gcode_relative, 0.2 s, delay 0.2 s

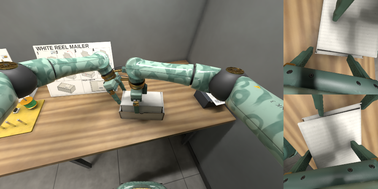R 498 21 100, 1 0 -100, 100 -4 1, 110. L 556 113 77, -20 -37 -91, -98 11 17, 98. Base. Head 0 50. Camera 152 0 565, 64 0 -76, 0 -100 0

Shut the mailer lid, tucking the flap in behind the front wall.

T1 G91 G1 X-14.6 Y0.9 Z8.2 A0.0 B0.7 C0.0 S110.0
T2 G91 G1 X0.0 Y0.0 Z0.0 A0.0 B0.0 C0.0 S96.7
